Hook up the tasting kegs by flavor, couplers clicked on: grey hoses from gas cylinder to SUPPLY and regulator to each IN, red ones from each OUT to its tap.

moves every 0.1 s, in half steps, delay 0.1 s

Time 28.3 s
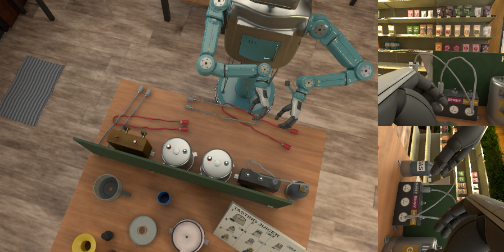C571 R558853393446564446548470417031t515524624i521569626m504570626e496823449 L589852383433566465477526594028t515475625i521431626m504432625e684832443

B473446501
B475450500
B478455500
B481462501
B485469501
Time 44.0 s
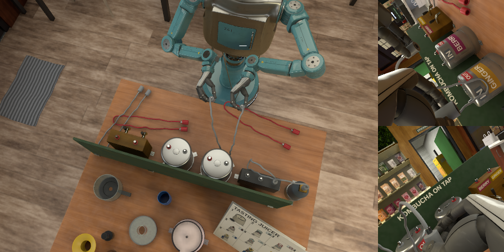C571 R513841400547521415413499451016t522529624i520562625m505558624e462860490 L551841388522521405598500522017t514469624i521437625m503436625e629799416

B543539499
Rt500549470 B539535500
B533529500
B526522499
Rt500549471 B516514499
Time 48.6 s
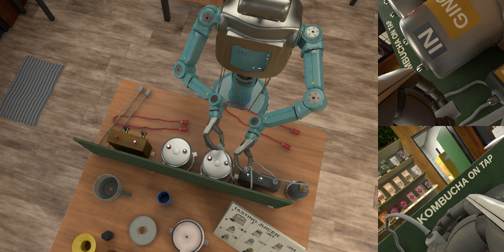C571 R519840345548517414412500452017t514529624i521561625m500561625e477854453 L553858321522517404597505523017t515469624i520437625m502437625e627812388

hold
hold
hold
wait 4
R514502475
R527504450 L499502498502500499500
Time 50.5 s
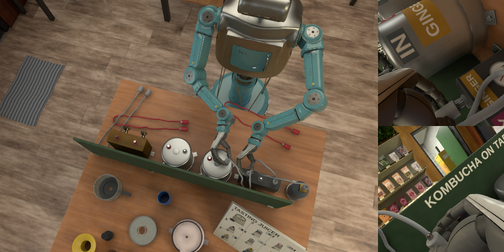C571 R527849329547517413412501453017t512529624i520560625m500561625e491852443 L556868318523528407597497523017t516469624i520437625m502438625e626814389

hold
hold
hold
hold
R504508501502498506500 L506510500503498503500e502500499
R506518500501498512500 L515520500505498509500e506508500
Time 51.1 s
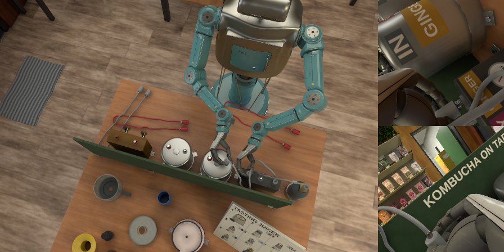C571 R527849329547517413412501453017t514528624i520560625m500560625e491852443 L555868318522528407597497522017t515469624i520437625m502438625e626814389

R509528502503498516500 L516530499506496513500
R511538503503498518500 L519540501509496516500
R516542504503496518500 L523548500509496516500
R516550506505496517500m505483491 L526556503510494514500
R515548502506496513500 L523556501511496507500
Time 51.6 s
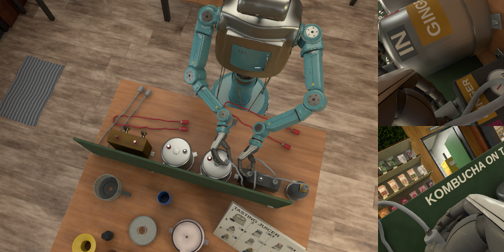C571 R528853329545524414414487451017t519531624i521564626m500561626e492852444 L557871318520533408596511525017t512467623i519434626m501436626e628819390

R513538502 Li500540480m504523490
Lt514455472m504526489
R513532500
hold
hold
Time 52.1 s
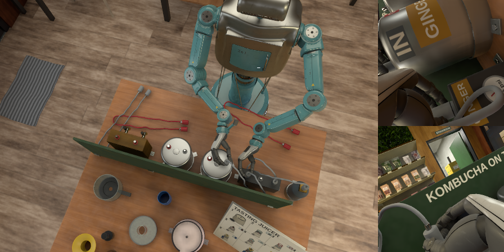C571 R528854330544525414415483451016t524534623i522566626m507564626e491852444 L557873318519534408596513525016t506463622i520432627m499431627e629820390

L523534500i499543479
R513528500 L521530500
R511520501e496498499 L514520498
R506510500 L508506498
R504500501 L503494497
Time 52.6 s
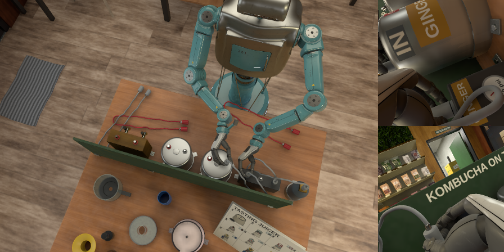C571 R528854330544526414415483451016t524534623i521565626m507564626e490852443 L557873318520536409596513526016t507462622i521432627m499431628e629819390

R502494501 L499486498503498497500
R502494501 L499486498
Lt513454471i497543478m506526487
hold
hold
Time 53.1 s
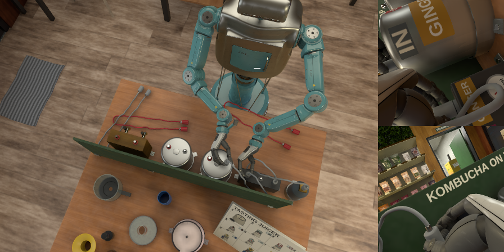C571 R528854330545528415415484450016t522533623i521565626m507563626e489851443 L556871318521537410596511527016t513464623i523434627m509433628e628817389

R503496503
Rt500534483i499472488m498485493 Lt509453471i495540479m495523489
R501498502t500511497i500491498m499496499 L499502502t506466483i496530487m495520491
R500500500t500499500i500501500m501500500 L494502500t503491496i498510495m497508495
Ri499501500m501502500 Lt503509501i498497499m499497498
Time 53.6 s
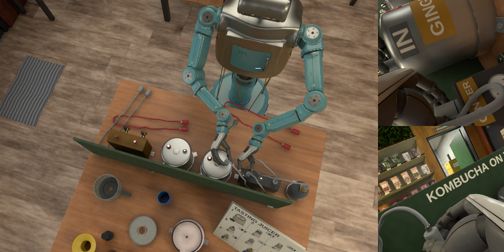C571 R528854330545528415415484450019t523531624i521566627m506564626e489851444 L556871318521537410596511527017t512467624i524435626m506434627e628818389

R499500504t500499499i499502499 L495500506t503510501i498495499m499496498
R491498519t500499499i500502499m501502499 L495500520t503509501i498494500m499495499
R483496541t498493500i500504499m500505499 L495498539i499497500m499498500e506494498
R484492572t496493501m499505500e453520545 L494496566501498502500t500501500e510492499
R490490595t495495501i500501500m498502500e447522555 L497492580503494503500i500501500e510496499
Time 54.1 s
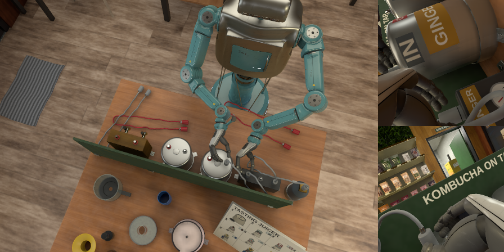C571 R526853336545527415415485450028t522527623i521571625m507569625e486853447 L555871324521537410596511527032t515477624i521430626m505430625e628817389

R508484598501496504500t495498501i500499500m498500500e455518551 L507492567509484510500e509502502
R524480589503490510500i500498500e462510540 L519494544513476515500t500499500e507506502
R531476576505480517500e456492528 L528498525515472516500
R529474569509474522500e449478517 L536500516516472518500
R527474565509470524500e447468509 L541502511516472518500
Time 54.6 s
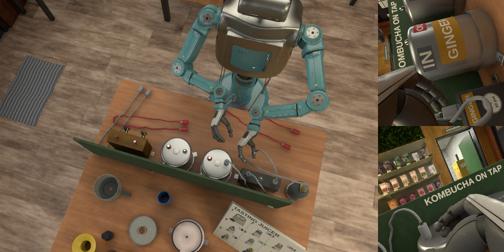C571 R530847361552536423424478439032t516524624i521570625m505570626e471854459 L560870338533551420586519547030t515476624i521431626m504430625e632818390

R527474563507470525500e450462506 L543502506516472518500
R528472560507470525500 L543500504516472518500
R529472562509470524500 L543500504516470518500
R529474562509470524500 L543502504516470518500
R530478560507470525500e467454489 L544502502514472519500
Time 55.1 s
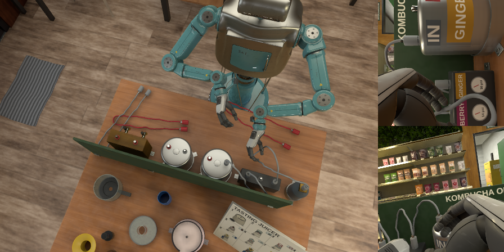C571 R538841377560553439447469421032t516524624i521570625m505570626e461846460 L571871340541566437568523569030t515476624i521431626m504430625e637819390

R534496552507470525500 L544502500513472517500
R536516537509470524500 L544502500515472516500
R528538509509470524500 L544502502516472518500
R517556478509470524500 L546502501516472518500e527494507
R509562460509470524500 L548502499516472518500e527492507
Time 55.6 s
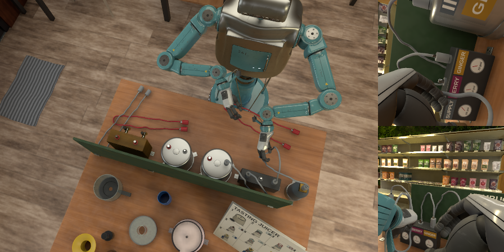C571 R546848386559572463482467407032t516524624i521570625m505570626e456836456 L584872341542582461541521589030t515476624i521431626m504430625e645820393

R505560453507470525500 L545500497516472518500
R500558452507470525500 L546502499516472518500
R500558450509472524500 L548502499516472518500
R499556448509472524500 L548504499516472518500
R499554448507470525500e528442446 L548504499516472518500
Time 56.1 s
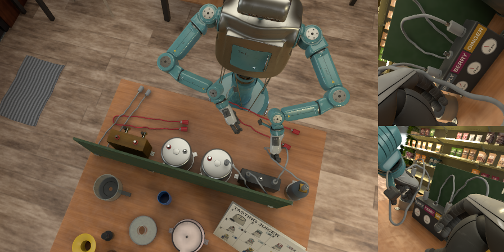C571 R546864374547587484515474404032t516524624i521570625m505570626e459826446 L597873342533593484514512598030t515476624i521431626m504430625e654819395

R497554449507470525500e537436443 L548504499515472516500
R497556447507472525500 L546502499515474516500
R497554447507472525500 L537502499513478515500
R495552447507474525500 L527502498509484510500
R495540454506478521500 L514502498504490505500
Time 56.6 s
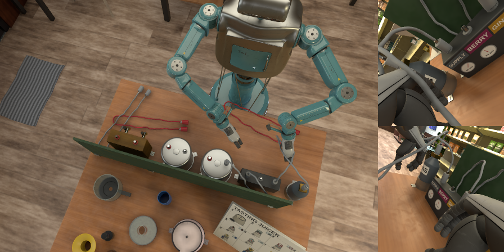C571 R545878361530595499542486410032t516524624i521570625m505570626e470813434 L606874342522597501492501600030t515476624i521431626m504430625e660818398

R497530470505482515500
R500516485 L500500500500500500500
R501506496
hold
hold
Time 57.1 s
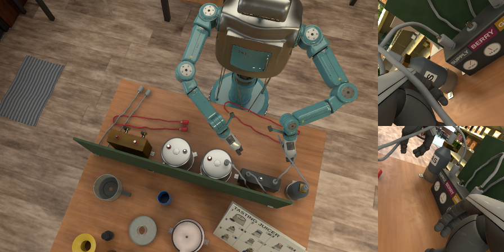C571 R544883356522598505552493415032t516524624i521570625m505570626e480815429 L607874342521598502490500599030t515476624i521431626m504430625e660818399

hold
B499497501
B497493503
B496488504
B494483505
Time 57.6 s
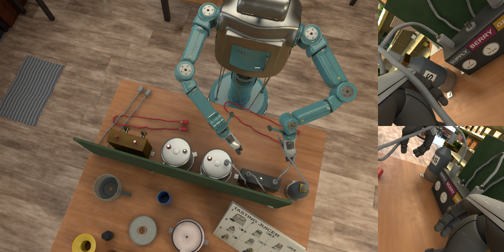C571 R543883358521598505552493415032t516524624i521570625m505570626e478815430 L606874344521598502489500599030t515476624i521431626m504430625e659818401

B492478507
R498500501 B491473509
B490469511
B488465512
B486461514
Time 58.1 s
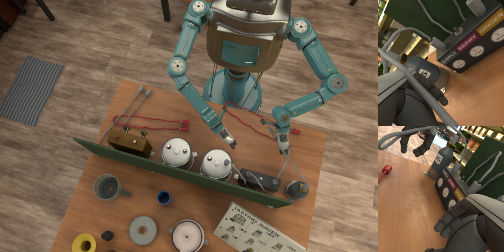C571 R534883366521598506555493417032t516524624i521570625m505570626e467815436 L598874355521598503485500599030t515476624i521431626m504430625e649818413

B485457515
B484453516
B484450517
B483447518
B481444519
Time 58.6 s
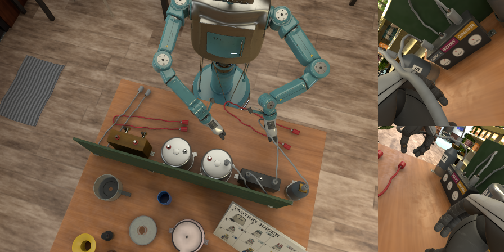C571 R519883379521598507561493421032t516524624i521570625m505570626e448815445 L584874372520598505479500598030t515475624i521431626m504430625e630818434

B480441520
Lt500502500m499501500 B479438521
Lt500505501 B479436522
Lt501510501 B478435523
L496500517492502497500i500502500m498506499
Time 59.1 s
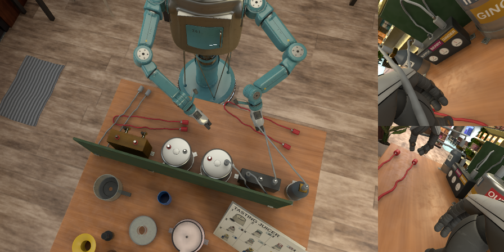C571 R503884390521597508564492424032t516524624i521570625m505570626e430815452 L570871382516598514472491596021t514466624i521431626m505429626e612817450

Lt501514501
Lt502514501m499504500
Lt502515501m500502500
Lt503515501
Lt503515501
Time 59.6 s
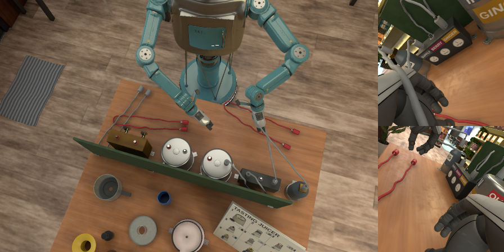C571 R506884389520598508565493424032t516524624i521570625m505570626e431815452 L573872382517598512473493596022t514470624i521433625m504435625e613817449

Lt503515500
Lt503516500m500499500
Lm500498500
Lt503517500
L499496504500500500500m499496500
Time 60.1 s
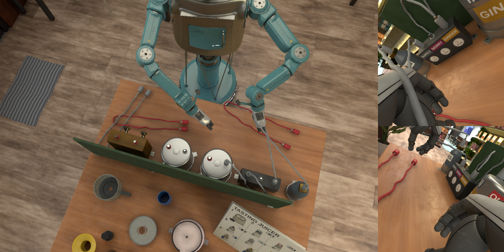C571 R506884390521598508565493424032t516524624i521570625m505570626e431815452 L573872382517598511473493596022t514471624i521433625m504436625e613817450

Lt504518501m499495501
Lt504517500m499494501
hold
Lt503512500m500495501
L499500508492498497500
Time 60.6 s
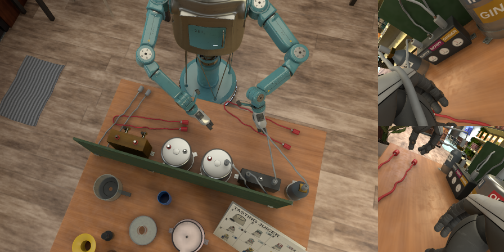C571 R506884390521598508565493424032t516524624i521570625m505570626e431815452 L573871381516598514474490596029t515477624i521433625m504433625e612816449

L505496491487498496500t503511500
L509486473483500494500t503510500m500496500
L511466462481500494500t502508500i500501500m500498500
L513446460479498495500t500489499i500506499m500504499
L510430466479498495500t500472493i499514495m500509497
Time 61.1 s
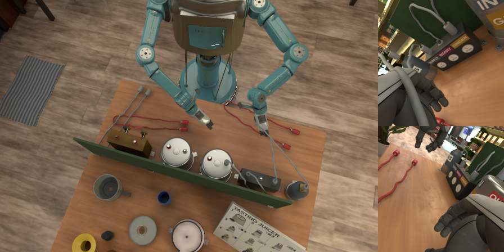C571 R506883390521598508565493424032t516524624i521570625m505570626e431815452 L576865373519598504473502596033t517481625i521434625m504431625e611815448

L507422475481500494500t502458485i499523491m501514495
L506420485483500494500t503466485i499520492m501513496
L503420492483500494500t501486495i500509497m500507499e506468499
L501420496483500494500t498523507i501487503m499488504e506464499
L502426498485500496500t499528507i501488503
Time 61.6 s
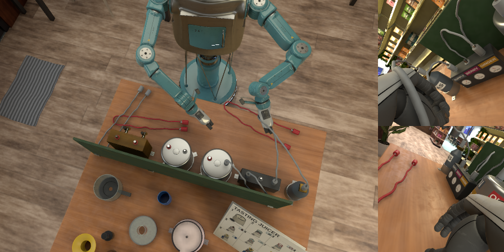C571 R506883390521598508565493424032t516524624i521570625m505570626e431816452 L577843368524596488474518595000t516456620i521444623m504443622e613807448

L500440500487500496500t499530506m500488503
L498458502492500497500t500521502m500492502
L497474506t500517500m500491502
Li500499500m499490502
Lt500512500m499489503
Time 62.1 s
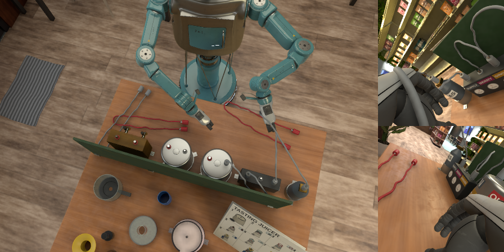C571 R506884390521598508565493424032t516524624i521570625m505570626e431816452 L578835367525595484475522594026t515477625i521433625m505438624e614804448

Lm499487503
L498490500494494497500t500496500i500504500m499499502
L501492480494486497500t501491499m499502501
L507496457496478499500t501492499i500505500
L513502442496474499500t501493498i500503499m500503499
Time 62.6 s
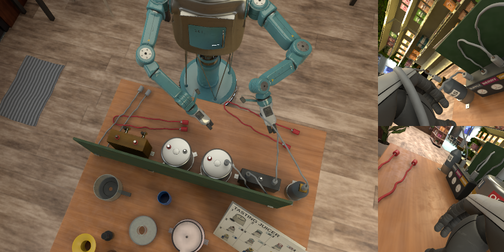C571 R506883390521598508565493424032t516524624i521570625m505570626e431815452 L578835364526595485469523592019t515471625i521436625m504437626e611804446

L516508432498472498500t502476491i499514495m500508496
L515510430498472498500t504463482i499523490m501513494
L514508434498472498500t504470485
L512508448498478498500t499514505i501493503m500495503
L507504473i500495503m499492504
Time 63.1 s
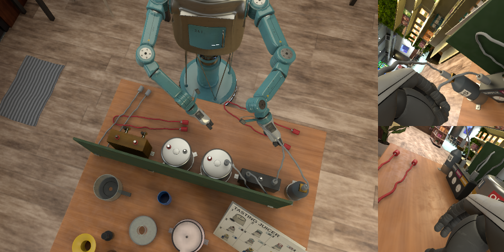C571 R506883390521598508565493424032t516524624i521570625m505570626e431815452 L583836346530595492446524581000t516453620i521444623m505446622e588803436

L503502492
Lt500507502
hold
L499500496
L504500483502496502500
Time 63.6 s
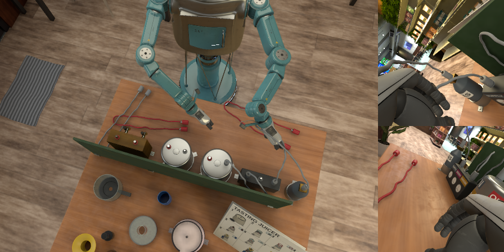C571 R506883390521598508565493424032t516524624i521570625m505570626e431816452 L583837345531595491445525580012t515467624i521440626m504440625e586803435

L506500469505492505500
L504500471505492505500
L502500488
Lm500499500
hold
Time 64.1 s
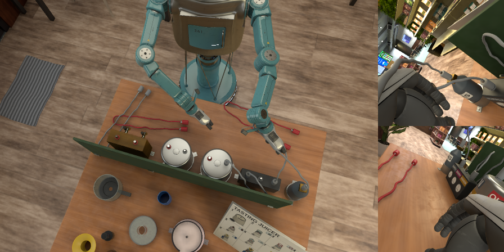C571 R506883390521598508565493424032t516524624i521570625m505570626e431816452 L584836340528596495441521578012t515467624i521440626m504440625e574800433

hold
hold
hold
L506458503496500497500
L513414506489500495500
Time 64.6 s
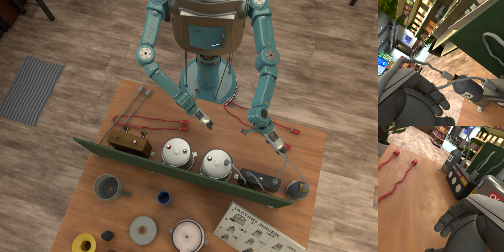C571 R506883390521598508565493424032t516524624i521570625m505570626e431816452 L584834340529595494441523578013t515467624i521440626m504439625e575800433

L516392512485498496500
L516394512483498496500
L513400510485500496500
L511412509487500496500
L507446505492500497500
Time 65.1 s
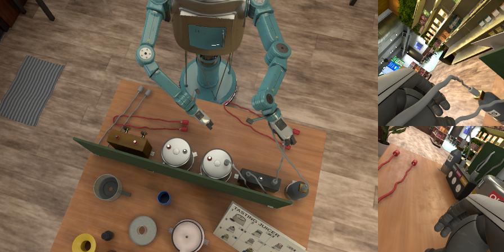C571 R506883390521598508565493424032t516524624i521570625m505570626e431816452 L588806343533592481442536573013t515467624i521440626m504439625e585790436

L502482502
L500498500
L500500500
hold
hold
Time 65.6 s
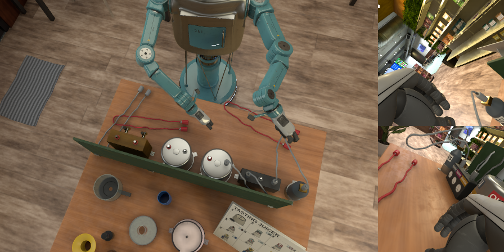C571 R506883390521598508565493424032t516524624i521570625m505570626e431816452 L589804343533592480442537573013t515467624i521440626m504439625e585790436

hold
hold
hold
hold
hold
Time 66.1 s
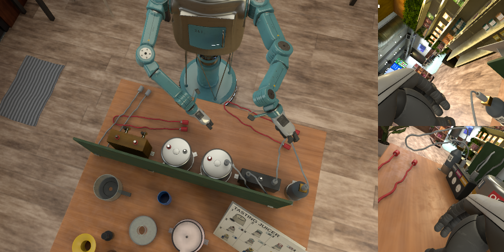C571 R506883390521598508565493424032t516524624i521570625m505570626e431816452 L589804343533592480442537573013t515467624i521440626m504439625e585790436

hold
hold
hold
hold
hold
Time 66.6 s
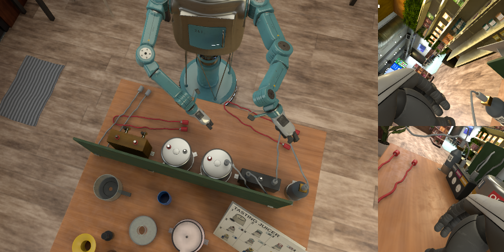C571 R506883390521598508565493424032t516524624i521570625m505570626e431816452 L589804343533592480442537573013t515467624i521440626m504439625e585790436

hold
hold
hold
hold
hold
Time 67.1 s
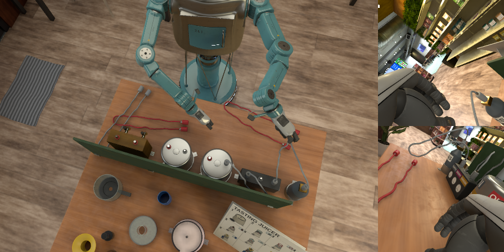C571 R506883390521598508565493424032t516524624i521570625m505570626e431816452 L589804343533592480442537573013t515467624i521440626m504439625e585790436

hold
hold
hold
hold
hold
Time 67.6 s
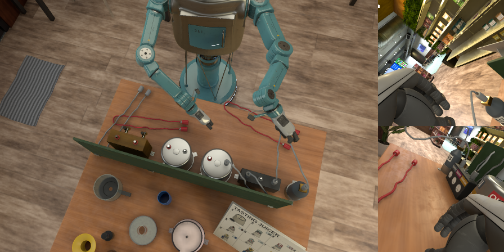C571 R506883390521598508565493424032t516524624i521570625m505570626e431816452 L589804343533592480442537573013t515467624i521440626m504439625e585790436

hold
hold
hold
hold
hold
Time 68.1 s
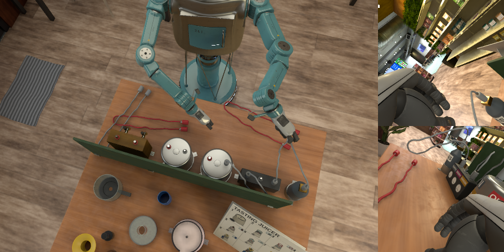C571 R506883390521598508565493424032t516524624i521570625m505570626e431816452 L589804343533592480442537573013t515467624i521440626m504439625e585790436

hold
hold
hold
hold
hold
